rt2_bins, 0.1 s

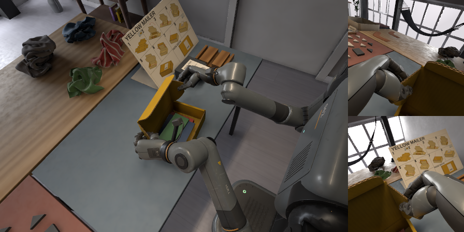R 564 -126 173, 52 59 -62, 77 -64 3, 0, tips 17 38 123, 24 56 126, 6 53 124, -13 53 120. L 547 119 170, 61 -49 -62, -64 -77 -3, 0, tips 18 -39 123, 24 -58 125, 6 -54 124, -13 -52 120. Base. Camera 230 311 794, 37 -41 -83, -83 -55 -10

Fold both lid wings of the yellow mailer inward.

0 128 134 128 127 127 113 255 128 128 128 128 128 128 128 128 128 128 129 128 129 123 128 128 128 139 255 128 128 128 128 128 128 128 128 128 128 128 128 128 128 128
